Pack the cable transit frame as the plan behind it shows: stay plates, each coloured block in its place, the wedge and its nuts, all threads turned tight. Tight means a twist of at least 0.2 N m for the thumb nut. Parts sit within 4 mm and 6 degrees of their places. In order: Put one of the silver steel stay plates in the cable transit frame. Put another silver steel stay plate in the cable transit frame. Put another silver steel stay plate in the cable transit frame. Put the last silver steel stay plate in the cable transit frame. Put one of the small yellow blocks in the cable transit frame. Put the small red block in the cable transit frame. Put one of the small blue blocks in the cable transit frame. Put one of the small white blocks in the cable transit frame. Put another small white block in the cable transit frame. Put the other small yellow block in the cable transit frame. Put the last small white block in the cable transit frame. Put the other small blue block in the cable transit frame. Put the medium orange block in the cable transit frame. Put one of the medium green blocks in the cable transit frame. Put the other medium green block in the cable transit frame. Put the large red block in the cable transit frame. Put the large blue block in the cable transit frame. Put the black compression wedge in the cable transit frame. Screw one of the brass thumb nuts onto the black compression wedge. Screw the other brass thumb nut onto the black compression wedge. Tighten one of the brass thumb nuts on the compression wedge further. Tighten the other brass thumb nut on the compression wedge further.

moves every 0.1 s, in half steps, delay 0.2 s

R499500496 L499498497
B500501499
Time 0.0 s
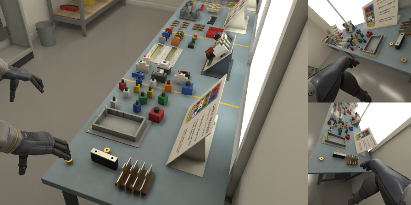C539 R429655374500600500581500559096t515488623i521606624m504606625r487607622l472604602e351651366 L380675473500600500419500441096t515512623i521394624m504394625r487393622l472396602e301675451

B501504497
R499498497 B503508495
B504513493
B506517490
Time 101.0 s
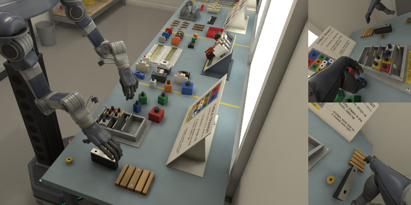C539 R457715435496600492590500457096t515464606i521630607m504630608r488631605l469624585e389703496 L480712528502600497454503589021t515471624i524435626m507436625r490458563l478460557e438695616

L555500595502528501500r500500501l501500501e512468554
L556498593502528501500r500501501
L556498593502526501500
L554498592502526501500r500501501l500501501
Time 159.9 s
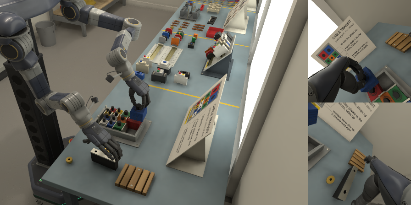C539 R457715435496600492590500457096t515464606i521630607m504630608r488631605l469624585e389703496 L489698484500600502411500545019t515470624i524436625m506436625r490457556l478459551e479647574

L487516489500502500500
hold
L499498504
hold
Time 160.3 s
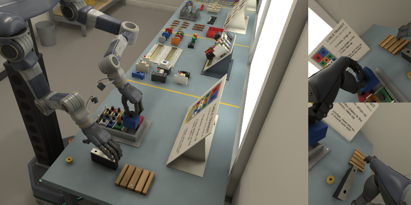C539 R457715435496600492590500457096t515464606i521630607m504630608r488631605l469624585e389703496 L485701479501600502411500546019t515470624i524436625m506436625r490457556l478459551e477649569

hold
L495496509497502501500
L493496512496504501500
L496498511
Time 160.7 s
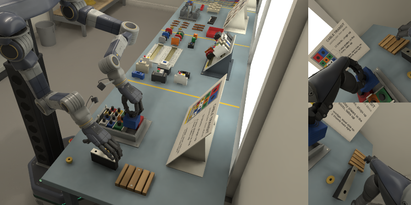C539 R457715435496600492590500457096t515464606i521630607m504630608r488631605l469624585e389703496 L485701480500600501412500547019t515470624i524436625m506436625r490457556l478459551e477649570

L498502506
L497512501
L497522501
L497530501
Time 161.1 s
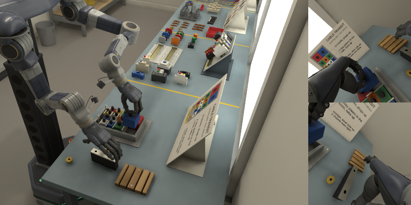C539 R457715435496600492590500457096t515464606i521630607m504630608r488631605l469624585e389703496 L484703481501600499412501548019t515470624i524436625m506436625r490457556l478459551e477650572

L499532504
L495524507
L493518512e501506509
L495516509i499508498m500505499l500499500e501504509
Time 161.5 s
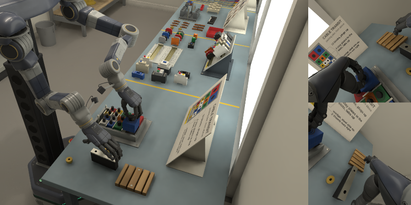C539 R457715435496600492590500457096t515464606i521630607m504630608r488631605l469624585e389703496 L484709481500600500412500548019t515470624i524436625m506436625r490457556l478459551e476654572

L498518506e499506504
L497512503
hold
L497498501
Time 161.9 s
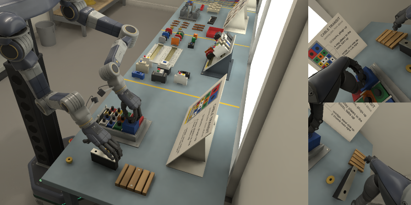C539 R457715435496600492590500457096t515464606i521630607m504630608r488631605l469624585e389703496 L484713482501600499412501548019t515470624i524437625m506436626r490457556l478458551e476655573

hold
L497500501
L500512500
L501528498
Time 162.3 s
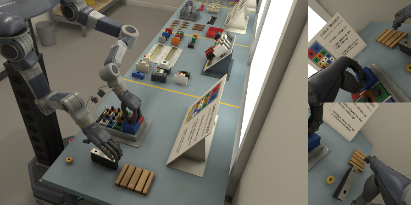C539 R457715435496600492590500457096t515464606i521630607m504630608r488631605l469624585e389703496 L484714482501600499412501548019t515470624i524437625m506436625r490457556l478458551e476655573

L501530498
L497524501
L497512501
hold
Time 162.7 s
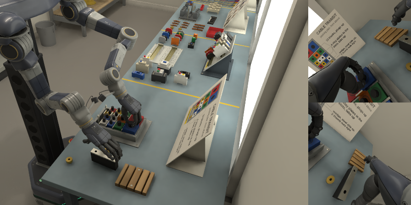C539 R457715435496600492590500457096t515464606i521630607m504630608r488631605l469624585e389703496 L484720482500600500412500548019t515470624i524437625m506436626r490457556l478458551e474659572

hold
hold
Rt500504505i500495504m500495504r500494505l502495506 Lt500494498i499504499m500502499
L499498502t500499500i500499500m500500501
Ri500496504m500495504r500494505l502495505 Lt500501500i500498500m500498500
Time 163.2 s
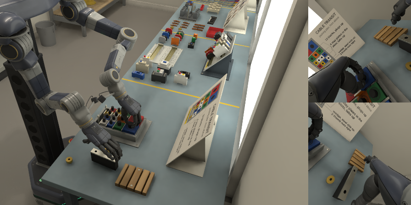C539 R457715435496600492590500457096t515465607i521629608m504629609r488630606l470623586e389703496 L484720481501600500412501548019t515471624i524437625m506437625r490457556l478458551e474659572

Rt500503502i500496503m500495504r500495503 L499494502t500502500i500497500m500497500
Rt500503502i500496503 L499480504t500503500i500496500m500496500
Rt500504503i500497503 L498464506t500507500i500493500m500493500r500501502l500501501
Rt500502502i500501500m500499500 L499450519500504500500t500505500r500503503l501503503e516474521
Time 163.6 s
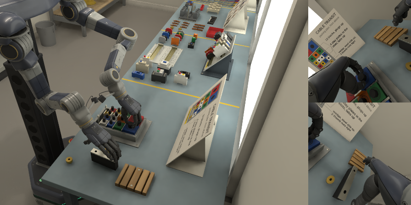C539 R457715435496600492590500457096t515469612i521623613m504623615r488622611l472618591e389703496 L484718482500600500412501548025t515473624i524434626m506433626r490457556l478458551e475658572

Rt500502501i500499501m500498501 L501444537499506502500r500502506l501503504e521472542
Rm500500501 L505460568500510500500r500501504l501501505e520484573
Rt500501501i500497502m500499501 L506484594500516500500r500500503e514496601
Rt500499500i500499500m500501500 L507494603500518500500r500500502l500500502e506500617
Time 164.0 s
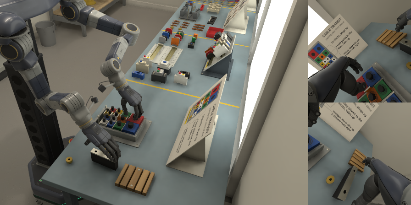C539 R457715435496600492590500457096t515473614i521621614m504621616r488622612l472618591e389703496 L484708490500600499415501552035t514478624i524428626m506428626r490460561l478461555e478654582

L506496605500516500500r500500502l500500502e496498616
L507496603502516501500r500500502e487492617
L505496602502516501500r500500502l501500502e479484616
L505496602502516501500r500500502e470478617
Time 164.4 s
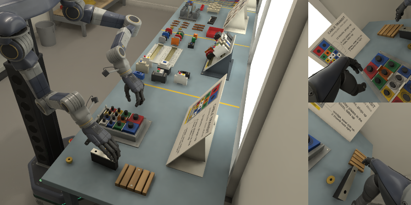C539 R457715435496600492590500457096t515472614i521620614m504622616r488622612l472618591e389703496 L487707512500600499422501563036t514478624i524428626m506428626r490460564l478461558e478653608

L507498603500516500500e459474613
L508496601499516502500r500500501e449470609
R499500502 L507496596501516503500e445464597
R502508511 L505496580502514501500e452464574
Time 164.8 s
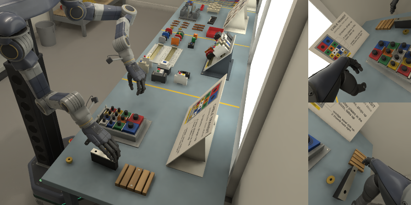C539 R457715436496600492590500457096t515472614i521620614m504622616r488622612l472618591e389703496 L488707537500600499432501573036t514478624i524428626m506428626r490460566l479461559e469648633

R504516518 L502498558500510500500e462470550
R502512511 L500498530
R501504503
hold
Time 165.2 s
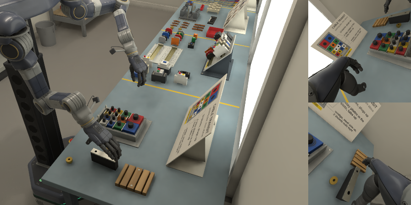C539 R458717438496600492590500457096t515472614i521620614m504622616r488622612l472618591e387703496 L489706548500600499436501577036t514478624i524428626m506428626r490460566l479461559e460642645

hold
hold
hold
R496512501
R496528501
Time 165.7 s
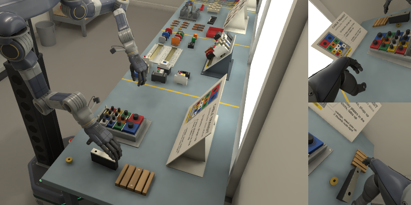C539 R459717438496600492590500457096t515472614i521620614m504622616r488622612l472618591e387703496 L489706548499600499436500577036t514478624i524428626m506428626r490460566l479461559e460641645

R497538501
R499540502
R499530502
R497520501
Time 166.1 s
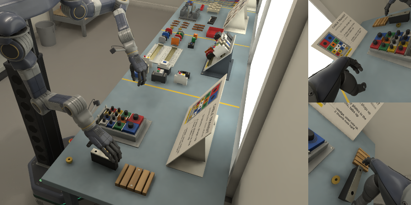C539 R458724438496600492590501457096t515472614i521620614m504622616r488622612l472618591e382704497 L489706548499600499436500577036t514478624i524428626m506428626r490460566l479461559e460641645

R498508499
hold
hold
hold
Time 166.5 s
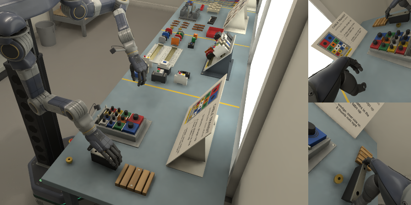C539 R458727438496600492590500457096t515472614i521620614m504622616r488622612l472618591e380704497 L489706548499600499436500577036t514478624i524428626m506428626r490460566l479461559e460641645

Rt500506504i500494505m500491506r500493506l500495505
Rt500512507i500490507m500487508r500489508l500491508
Ri500489507r500489507l500490508
Rt500503502i501500500l500495504
Rt501503500i500496501m500500499r500497502l500497502
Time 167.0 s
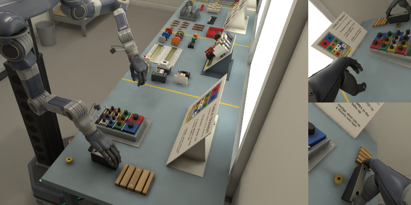C539 R458727438496600492590500457096t515477618i521615619m504612623r488612619l471610598e381704497 L489706548499600499436500577036t514478624i524428626m506428626r490460566l479461559e460641645

Rt501510502i500492502m500498499
Rt501516504i500489504m500496500
Rm500495501
R497500501500500500500t499513504i500488505m500491502r500497501l500498502
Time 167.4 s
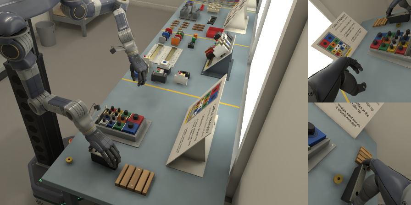C539 R458727438496600492590500457096t516482619i521614619m504612622r488609621l472607600e380704497 L489706548499600499436500577036t514478624i524428626m506428626r490460566l479461559e460642645

Rt499511503i500487505
Ri500486505
R498502499t499511503
hold
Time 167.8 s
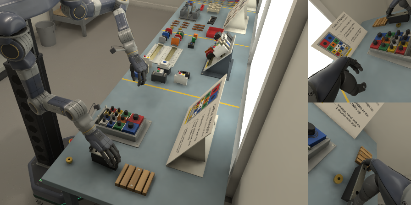C539 R458727438496600492590500457096t516483620i521615619m504613622r488607622l472603603e380704497 L489706548499600499436500577036t514478624i524428626m506428626r490460566l479461559e460641645

R498490499
R498468499
R498442499
R497422501 L497498501
R498416506500496500500t497510502
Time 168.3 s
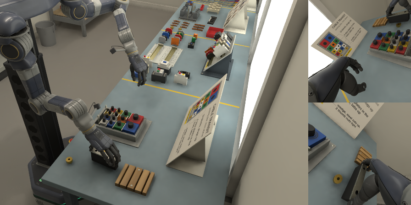C539 R458721438496600492590500457096t516483620i521615619m504613622r488606622l472603603e384704496 L489706547499600499436500577036t514478624i524428626m506428626r490460566l479461559e460642645

R496418511500492500500
R495434519500486500500
R493458530503478499500
R491478535503474499500
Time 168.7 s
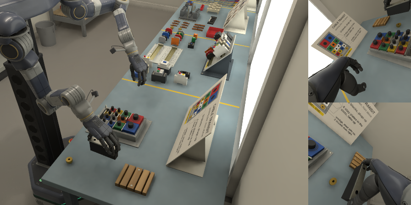C539 R458706440496600492592500461096t515483620i521615619m504613622r488606622l472603603e394702495 L489706548499600499436500577036t514478624i524428626m506428626r490460566l479461559e460641645

R491492537502472501500t498509501m501489502
R491496537502472501500
R491498535502474501500i499485506
R491498535501474498500
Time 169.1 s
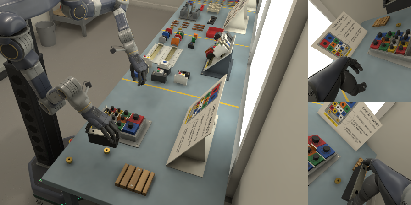C539 R457702448498600493598501480096t515484620i521615619m505613622r488606622l472603603e393702495 L489706548499600499436500577036t514478624i524428626m506428626r490460566l479461559e460641645

R491498537501472498500
R491498537502472501500
R493498536502474501500
R491498535502474501500
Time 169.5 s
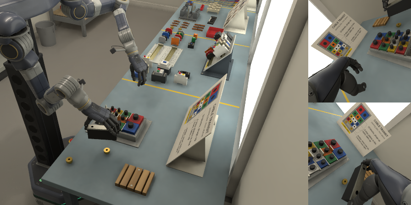C539 R455702456500600493600500501096t515483620i522615619m505612622r488606622l472603603e390703495 L489706548499600499436500577036t514478624i524428626m506428626r490460566l479461559e460641645

R491498537500474500500
R491498535501474498500
R491498535503472499500
R491496535502472501500
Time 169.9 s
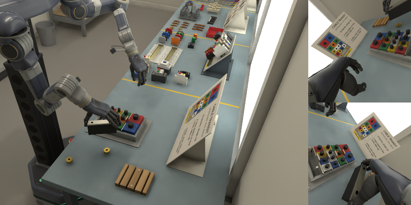C539 R454702464501600493598500521096t515483620i522615619m505612622r488606622l472603603e388703495 L489706548499600499436500577036t514478624i524428626m506428626r490460566l479461559e460641645

R491498535500474500500t498508502i498484505
R491498537501474498500
R491498537501474498500
R491498537500474500500
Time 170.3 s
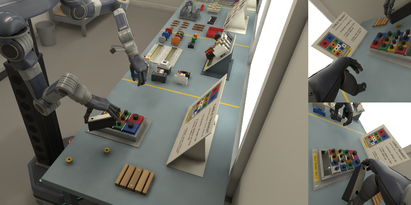C539 R453702472503600494591500541096t515483620i521614619m504612622r488606622l472603603e386704495 L489706548499600499436500577036t514478624i524428626m506428626r490460566l479461559e460641645

R491498535500472500500
R491496535500472500500
R493496536501474498500
R491498537501474498500
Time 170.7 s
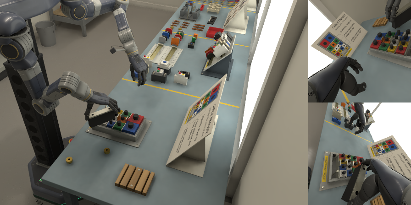C539 R451702480504600495581500559096t515482620i521614620m504612622r488606622l472603603e386704496 L489706548499600499436500577036t514478624i524428626m506428626r490460566l479461559e460641645

R491498537500474500500
R491498535500474500500
R491498535500474500500
R491496535501472498500e500500494
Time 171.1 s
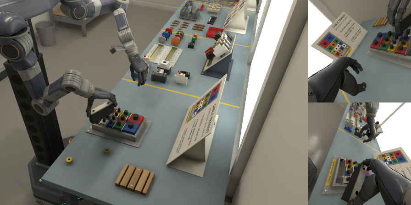C539 R450702488505600496567500574096t515482620i521614620m504612622r488606622l472603603e386704496 L489706548499600499436500577036t514478624i524428626m506428626r490460566l479461559e460641645

R491496535499472497500e498500482
R491498535498474499500e497502478
R491498535500474500500t497508502i499485505m501490502e499500478
R493502531500476500500e497500484
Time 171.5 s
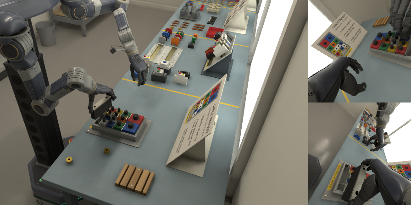C539 R449702496507600496550500586096t515482620i521614620m504612622r488606622l472603603e385704493 L489706548499600499436500577036t514478624i524428626m506428626r490460566l479461559e460641645

R493512525501482498500e493502495
R494512517501488498500
R495504507
hold
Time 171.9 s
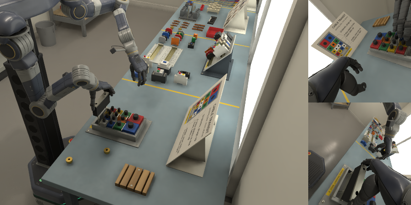C539 R448704503508600497536500593096t515482620i521614620m505612623r488606622l472603603e384704491 L489707548499600499436500577036t514478624i524428626m506428626r490460566l479461559e460642645

hold
R498498499500500500500
hold
R498502499
R498508499
R498510499t499508502m500491502
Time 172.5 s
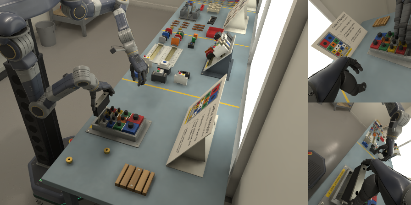C539 R448705503508600497535500594096t515482620i521614620m505612623r488606622l472603603e383704491 L489706548499600499436500577036t514478624i524428626m506428626r490460566l479461559e460641645

R498510499
R496510499
R496508499
R497504501
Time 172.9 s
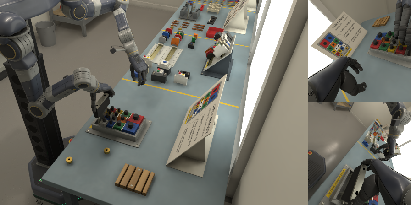C539 R448708503508600497535500594096t515482620i521614620m504612623r488606622l472603603e381704492 L489706548499600499436500577036t514478624i524428626m506428626r490460566l479461559e460641645

hold
hold
hold
R496508499
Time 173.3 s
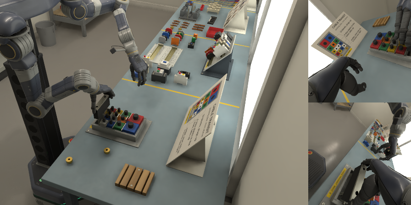C539 R448709503508600497535500594096t515482620i521613620m504612623r488606622l472603603e380705492 L489706548499600499436500577036t514478624i524428626m506428626r490460566l479461559e460641645

R496520499
R498528499
R498534499
R498536499
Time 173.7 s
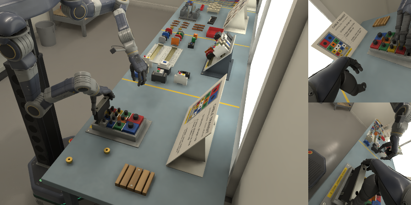C539 R448714503508600497535500594096t515482620i521613620m504612623r488606622l472603603e378705493 L489706548499600499436500577036t514478624i524428626m506428626r490460566l479461559e460641645

R496536499
R496534499
R497532501
R497526501
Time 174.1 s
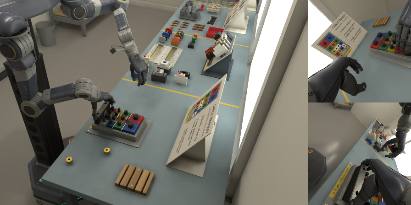C539 R448722503508600497535500594096t514482620i521614620m504612623r488606622l472603603e373705494 L489706548499600499436500577036t514478624i524428626m506428626r490460566l479461559e460641645

R496518501
R496510499
hold
R496506499497500503500 L500500500
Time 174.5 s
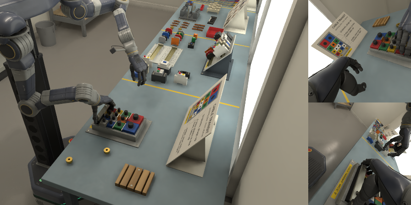C539 R448725503510600498535498594096t514482620i521614620m504612623r488608621l472603603e371705494 L489706548500600499436500577036t514478624i524428626m506428626r490460566l479461559e460641645

Rt500508502i499485505r500497501
R497508501t502506502i499488504m500493501r500498501
Rt500502501i500496502m500498501r500499500l500501500
R496504501t499499500i500501500m500501500r500501500
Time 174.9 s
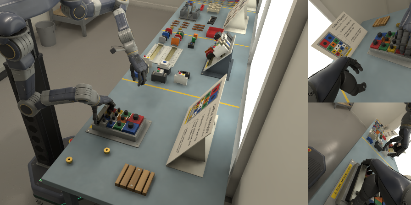C539 R448725503510599498535498594096t515481620i521614620m504612623r488608621l472604603e370705495 L489706548499600499436500577036t514478624i524428626m506428626r490460566l479461559e460642645

Rt499498498i500502498m500502498r500502499l500501499
R497502501t499497498i500502498m500503497r500504498l500503498
Rt500496498i500504497m500504497r500504498l500504497
R498496499t499493495i500507495m500508494r500510493l501510492
